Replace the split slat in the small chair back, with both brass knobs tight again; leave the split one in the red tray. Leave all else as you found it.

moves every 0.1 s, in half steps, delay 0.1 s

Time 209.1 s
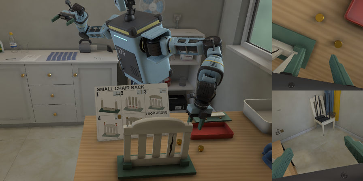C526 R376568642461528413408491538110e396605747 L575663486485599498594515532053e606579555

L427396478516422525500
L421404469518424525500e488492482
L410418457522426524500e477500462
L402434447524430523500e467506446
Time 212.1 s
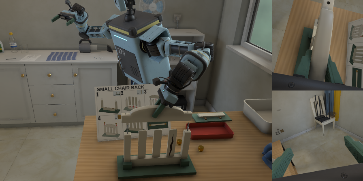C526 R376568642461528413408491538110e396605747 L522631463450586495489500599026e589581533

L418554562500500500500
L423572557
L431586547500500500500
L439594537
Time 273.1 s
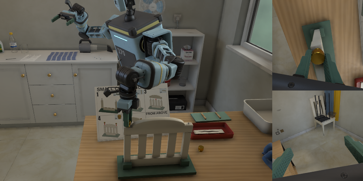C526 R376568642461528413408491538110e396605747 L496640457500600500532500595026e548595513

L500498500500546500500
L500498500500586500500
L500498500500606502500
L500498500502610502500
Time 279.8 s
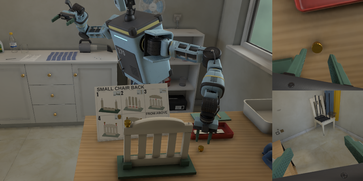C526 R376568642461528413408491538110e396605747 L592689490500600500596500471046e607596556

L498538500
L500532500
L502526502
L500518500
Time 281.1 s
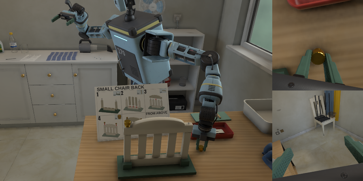C526 R376568642461528413408491538110e395605747 L592699490500600500596500471026e605599552

L487418489500446498500e512474516
L481408482500424500500
L479404478500406500500
L475408481500400498500
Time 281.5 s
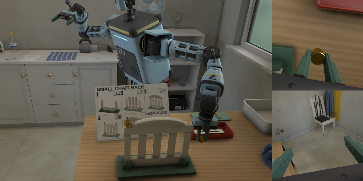C526 R376568642461528412408490538110e396605747 L589681487500600500600500508026e607594556

L475410479500398498500e498482498
L475416479500398500500e497490497
L474420477500398500500e493490489
L471420474500398498500
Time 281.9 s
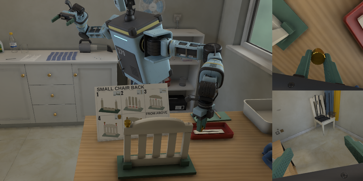C526 R376568642461529413408491538110e396605747 L584662483500600500567500574026e607589555

L469424472500398498500
L464422467498398498500
L458426460498400498500e473494461
L448434452498404500500e464504449
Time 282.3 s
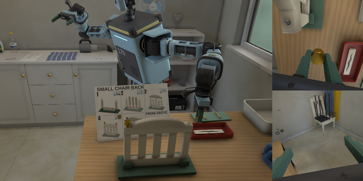C526 R376568642461528413408491538110e396605747 L577644477500600500497500600026e604586550

L443444447500412500500
L450462450500432498500
L460482460500454498500
L477492479498476500500
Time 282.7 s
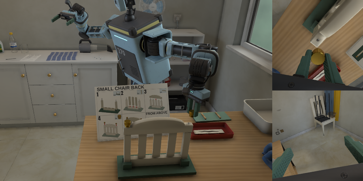C526 R376568642461528413408491538110e396605747 L566632467500600501438499579026e594586538

hold
hold
hold
L502516502
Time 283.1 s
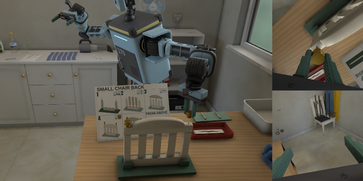C526 R376568642461528413408491538110e396605747 L563631464500600500430500572026e592586535

L505530505
L507530505
L505522503
L500518502
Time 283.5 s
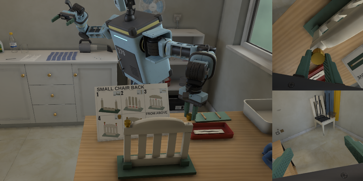C526 R376568642461528413408491538110e396605747 L564636465500600500430500572026e593586536

L498514500
L500508500
L500504500
L500506500
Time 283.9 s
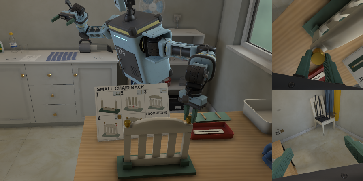C526 R376568642461528413408491538110e396605747 L564639465500600500431500572027e593586537

L502510502502508498500
L502508502502548500500
L502508502502592500500
L500508502502614500500e500506498
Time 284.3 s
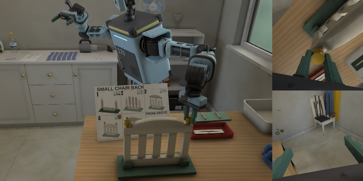C526 R376568642461528413408491538110e396605747 L564640465500600500442500581026e593586537

L501508504504620499500e500508500
L501508504504618499500e500504500
L501508506504618499500
L501508506504618499500
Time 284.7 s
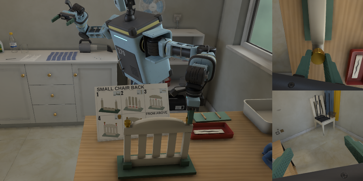C526 R376568642461528413408491538110e396605747 L564640464500600499524501597026e593587537

L502508508504620499500
L502508508504620499500
L502510508503620497500e500506500
L502510508503618497500e500508500
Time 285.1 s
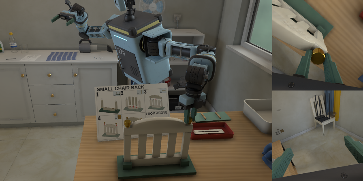C526 R376568642461528413408491538110e396605747 L563640464499600498590502544026e593586537

L504510509505618497500e500504500
L504510509505620497500
L506510509505620497500
L506508509505618497500
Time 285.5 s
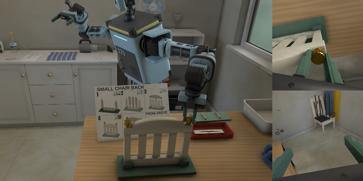C526 R376568642461528413408491538110e396605747 L563640463499600498591500459026e593587536

L508508508503618497500e500502498
L508508508503618497500e500504498
L510508506503618497500e500504500
L510510506503618497500e500500498
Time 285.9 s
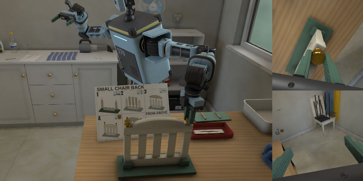C526 R375568642461528413408491538110e396605747 L563640464499600499526499403026e593587536

L509510504503618497500e500502500
L509510504503618497500e500502500
L509510502502620498500e500502500
L508510500502618498500
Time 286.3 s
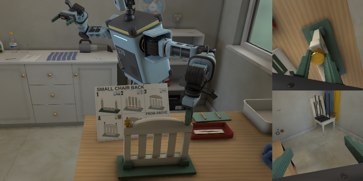C526 R375568642461528412408491538110e396605747 L563640464498600499442499419026e593588536

L508510500502618498500
L506510501502618498500
L506508499502612498500
L506506499502570498500
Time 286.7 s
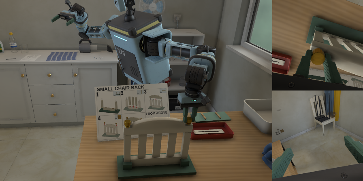C526 R376568642461528413408491538110e395605747 L563640465499600499400499492026e593587537

L504502499502526498500
L504500499
L504496499
hold
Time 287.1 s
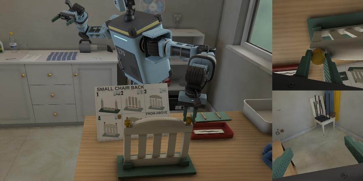C526 R376568642461528413408491538110e395605747 L563640465499600500403499524026e593587537

hold
L504496499502500498511
hold
hold
hold
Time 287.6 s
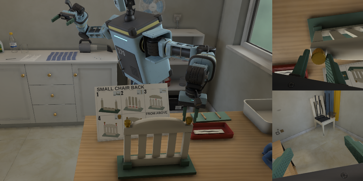C526 R376568642461528413408491538110e395605747 L564639465500600500403499524037e593587536

L498500500500474498500e500508498
L498500500498428498500
L500502500498396500500
L502502500500386500500
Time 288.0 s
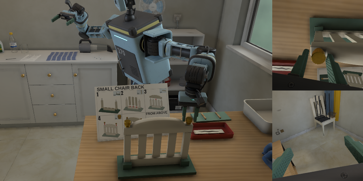C526 R376568642461528412408491538110e396605747 L563639464500600500400500499037e593588536

L500500498500382500500
L498500498500384498500e498504498
L500500500498384498500
L500500500498382498500
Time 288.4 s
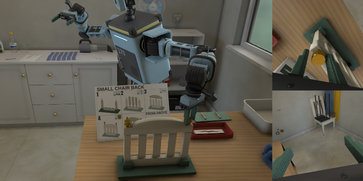C526 R376568642461528413408491538110e396605747 L564640464500600500436500423037e592587536

L500500500500382500500
L498502500500384500500
L500500500498384498500e502504502
L500500500498384498500
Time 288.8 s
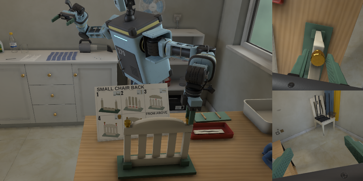C526 R376568642461528413408491538110e395605747 L563640464500600500518500402037e593587536

L500500500500384500500
L500502500500384500500
L500500498498384500500e500502500
L500500500498384498500
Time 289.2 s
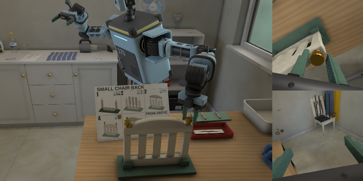C526 R376568642461528413408491538110e396605747 L564640464500600500587500451037e593587536

L500502498500384498500
L500502498500384500500
L500502498498384500500e500502498
L500502498498382498500
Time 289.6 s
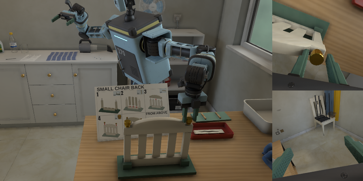C526 R376568642461528413408491538110e395605747 L563639464500600500594500534037e592587536

L500502498500384498500
L500502500500384498500
L500500500498384498500e500504498
L500500500498386500500
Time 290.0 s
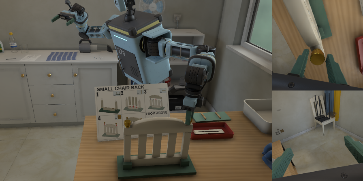C526 R376568642461528413408491538110e396605747 L563640464501600500534499594037e592586536

L500500500498384500500
L500500500500384498500
L500500500500402498500
L500500500498434500500
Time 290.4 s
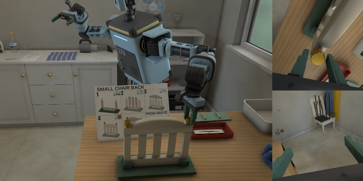C526 R376568642461528413408491538110e396605747 L563640464500600501450500587037e592586536

L500500500498466500479e502506502
L500500500500486500500
hold
hold
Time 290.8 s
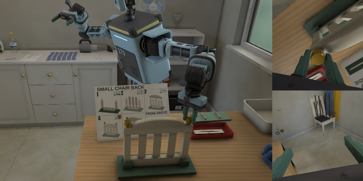C526 R376568642461528413408491538110e396605747 L563640464500600500425500566027e592587536

hold
hold
L502500500500528500500
L502500500500574500500
L500500500502606500500
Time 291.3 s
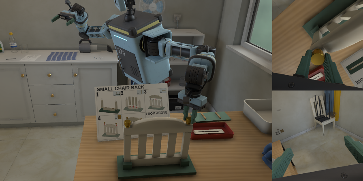C526 R376568642461528413408491538110e396605747 L563640464500600500430500572026e592587536

L500500500502616500500
L500500500502618502500e500506500
L500500500502620502500
L500500500502620502500
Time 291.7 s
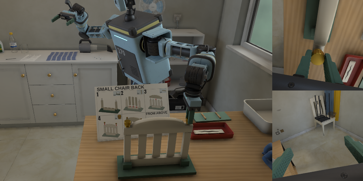C526 R376568642461528413408491538110e396605747 L563640464500600499506501600026e593587536

L500502500504618501500
L500502500504618499500
L500502502502616500500e500508498
L502502502504614499500
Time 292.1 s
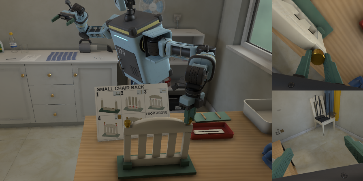C526 R376568642461528413408491538110e396605747 L563640464500600499582501558026e593586536

L502502502504612499500
L502502502502612500500
L502502502502614500500
L502502502502614500500
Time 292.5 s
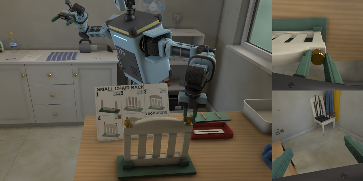C526 R376568642461528413408491538110e396605747 L563640464499600499597501477026e593587536

L502502502502614500500e500506500
L502502502502612500500
L502502502502612500500
L502502502502614500500
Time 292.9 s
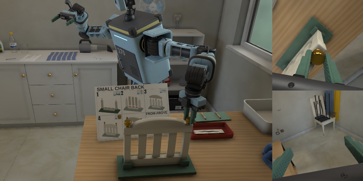C526 R376568642461528413408491538110e396605747 L563640464499600499547500412026e593588536

L502502502502614500500
L502502502502614500500e497508495
L502502500502614500500
L502502500502614500500
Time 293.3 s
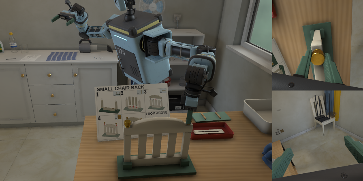C526 R376568642461528413408491538110e396605747 L563640464499600499464499407026e593588536

L502502500502614500500
L502502500502616498500
L502502500502618498500
L502502500502616500500e497504497
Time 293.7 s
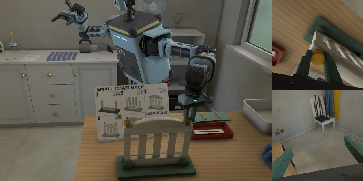C526 R376568642461528413408491538110e396605747 L563640464499600499406499467026e593587536

L502502500502578498500
L502502500502532498500
hold
hold
